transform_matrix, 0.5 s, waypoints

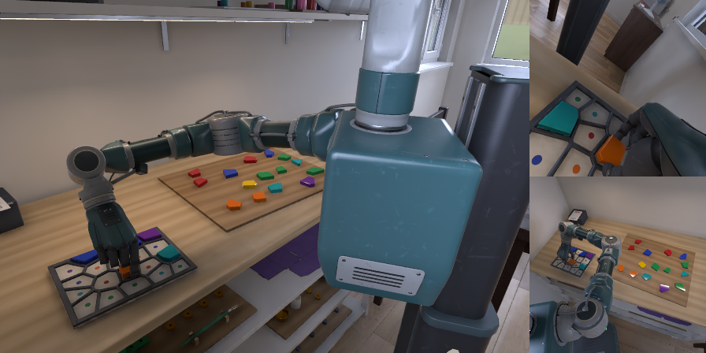R 502 8 27, 0 -1 -100, -83 55 0, 20, tips 14 22 125, 15 69 126, 7 45 63, -10 43 56, -22 42 51. Base. Camera 87 480 503, 23 -88 -42, -96 -27 2
matrix: -0.551 -0.835 0.000 0.502 -0.835 0.551 -0.005 0.008 0.004 -0.003 -1.000 0.027; gripper: 0.020; thumb: 0.014 0.022 0.125; index: 0.015 0.069 0.126; middle: 0.007 0.045 0.063; ring: -0.010 0.043 0.056; little: -0.022 0.042 0.051
base: 0.000 0.000 0.000

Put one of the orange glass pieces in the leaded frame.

matrix: -0.551 -0.834 0.000 0.502 -0.834 0.551 -0.005 0.008 0.004 -0.003 -1.000 0.025; gripper: 0.026; thumb: 0.015 0.016 0.124; index: 0.015 0.075 0.126; ring: -0.010 0.042 0.056
